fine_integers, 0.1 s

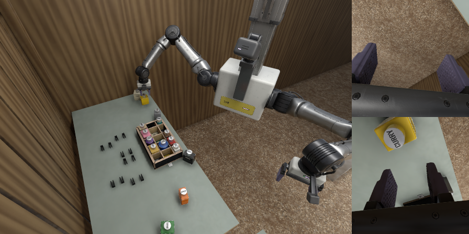R 185 -644 136, 0 0 -100, -65 76 0, 48. L 529 330 334, 0 0 -100, 0 -100 0, 94. Camera 1013 119 961, -61 -37 -70, -52 86 0
18466,-64415,13628,-10810,29484,32,4779,52931,32961,33402,31406,4,4,9400

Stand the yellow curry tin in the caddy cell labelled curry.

15796,-68642,13528,-13090,28546,34,4779,52948,32971,33407,31413,31,2,9400
